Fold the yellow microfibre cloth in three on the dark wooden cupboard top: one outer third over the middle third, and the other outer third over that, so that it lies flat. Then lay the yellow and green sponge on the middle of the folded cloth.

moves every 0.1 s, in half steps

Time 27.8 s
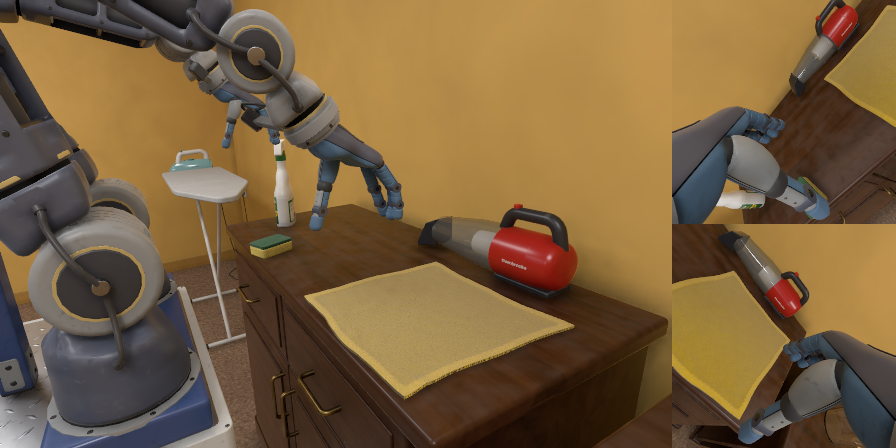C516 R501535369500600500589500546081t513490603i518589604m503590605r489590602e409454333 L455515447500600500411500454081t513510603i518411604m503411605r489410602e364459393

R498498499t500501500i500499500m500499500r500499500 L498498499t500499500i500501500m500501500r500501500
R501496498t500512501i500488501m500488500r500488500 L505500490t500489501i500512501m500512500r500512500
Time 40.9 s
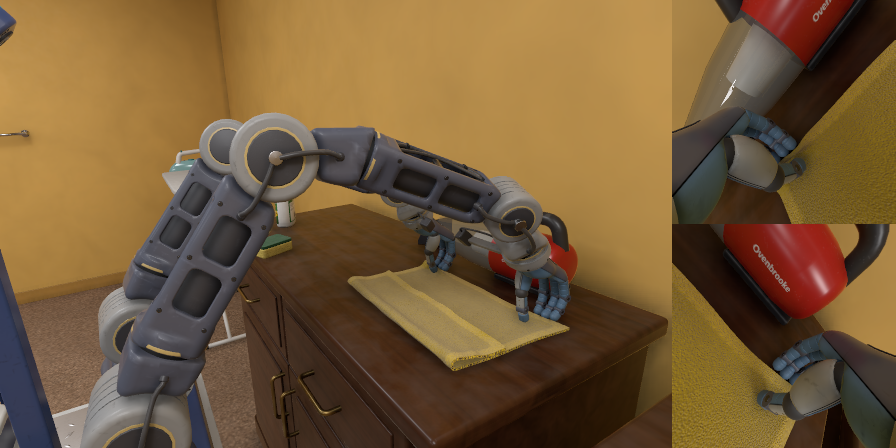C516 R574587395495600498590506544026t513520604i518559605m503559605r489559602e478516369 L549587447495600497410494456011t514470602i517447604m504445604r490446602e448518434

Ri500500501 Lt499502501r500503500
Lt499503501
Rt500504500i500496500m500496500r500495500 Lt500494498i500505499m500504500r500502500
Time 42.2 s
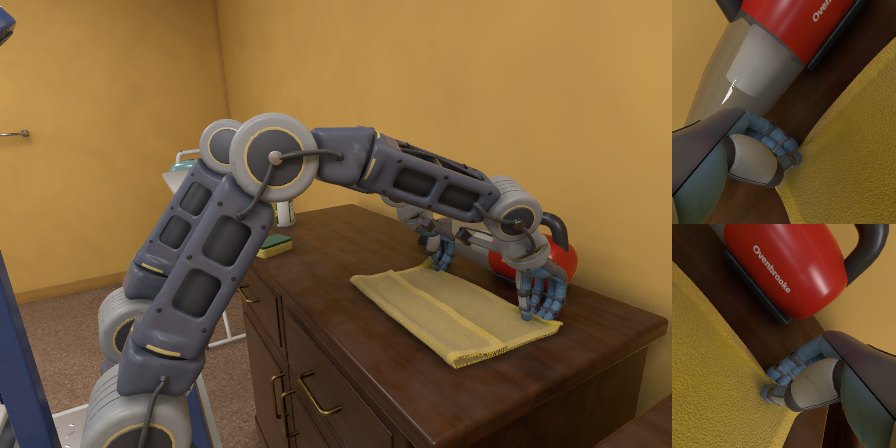C516 R574587395495600498590506544005t513527605i518543606m503545605r489542603e478516369 L549587447495600497410494456000t515464601i517451604m505453603r490455602e448518434

Rt500502500m500495500 Lt504468478i499524488
Rm500494500 Li499525488r500502500
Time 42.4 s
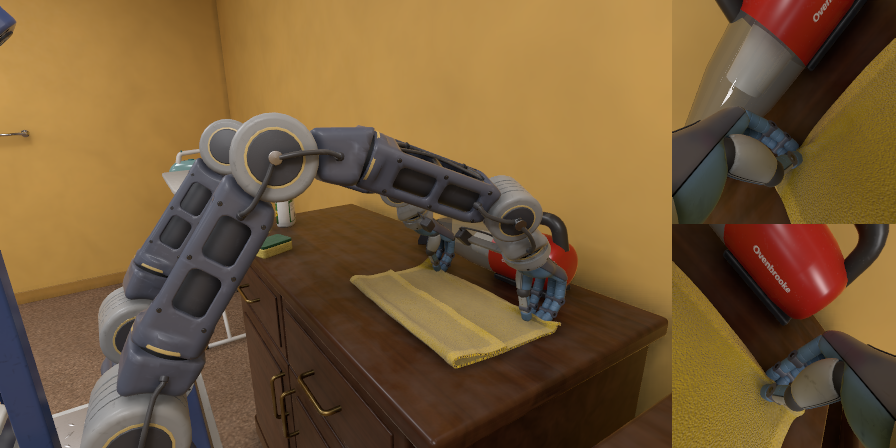C516 R574587395495600498590506544003t513527605i518542605m503543606r489539602e478516369 L549587447495600497410494456000t515464602i517451605m505453604r490456602e448518434

Rt500509498m500498499 Lt504467478m499511495
Rt502525491i498488495m501494496
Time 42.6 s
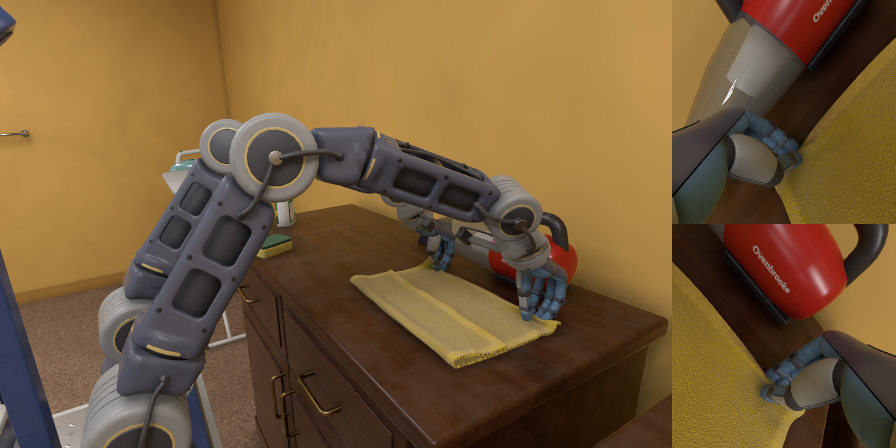C516 R574587395495600498590506544002t513527606i518541605m503541606r489538602e478516369 L549587447495600497410494456000t515464602i517451605m505453604r490456602e448518434

Rt505539480i497479489m501490493 Lt504466477i499525487r500501500
Rt507546470i496474484m501486492 Li499526486m501512494r500501500
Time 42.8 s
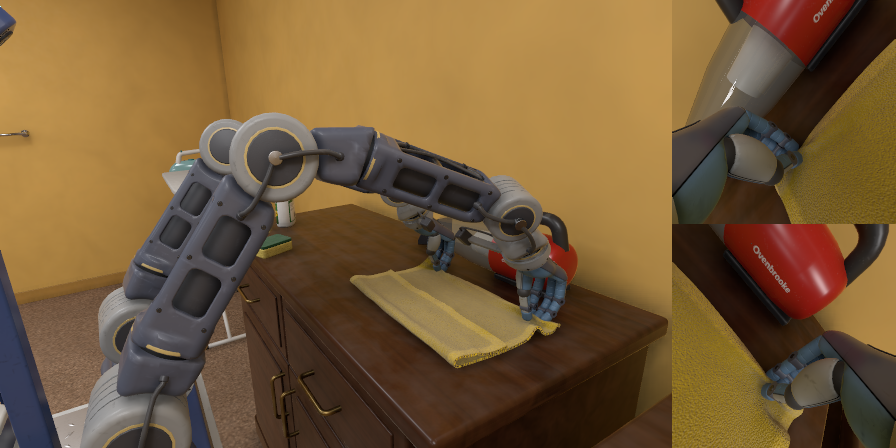C516 R574587395495600498590506544000t512529605i518542605m504541605r489538602e478516369 L549587447495600497410494456000t515464602i517451605m503454604r490457602e448518434

Ri497473483m501487492
R495490497501500498500 L495490497502500499500r500501500
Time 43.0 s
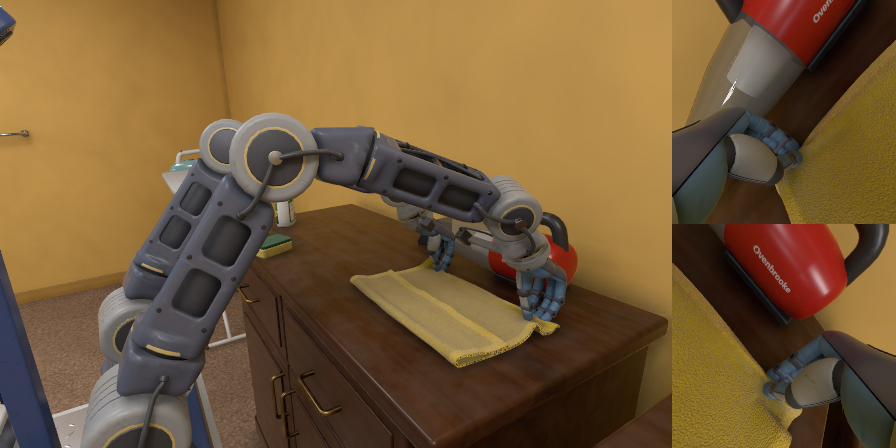C516 R574587395495600498590506544000t512531605i518541605m504540605r489538602e478516369 L549587447495600497410494456000t516464602i518451605m507454604r490458602e448518434

R490468495501500496500 L490470495501500498500t504466476
R483454492504500493500 L483454492504500493500
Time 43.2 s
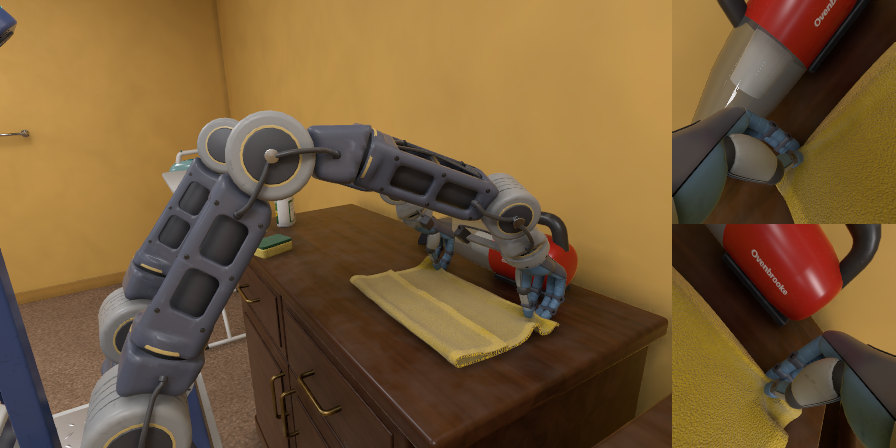C516 R574584395496600498590505544000t511532604i518541605m503541605r489538602e476514368 L548584446496600498410495456000t516464602i518451605m507454604r490458602e446517433

R478452490505500490500 L476452490505500490500
R480464489505500490500m502486492 L478464490505500490500
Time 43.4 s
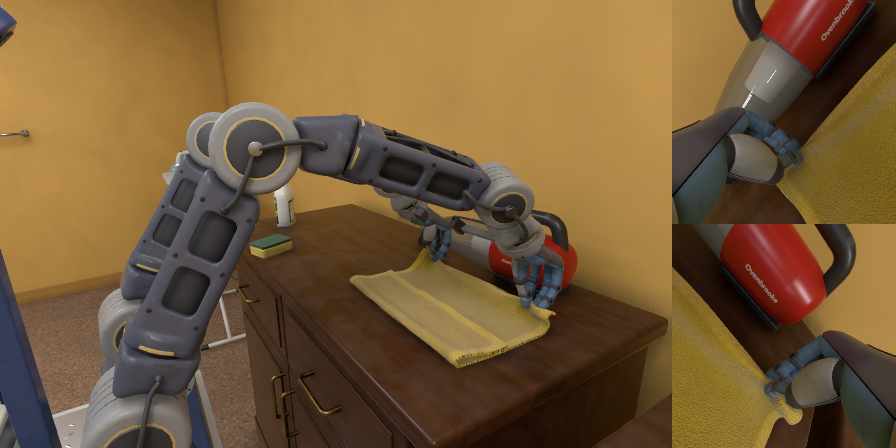C516 R572581394498600500590502544000t511532604i518541605m503541605r489538602e472512366 L547581446499600500410499456000t516464602i518451605m507454604r490458602e442514431

hold
hold
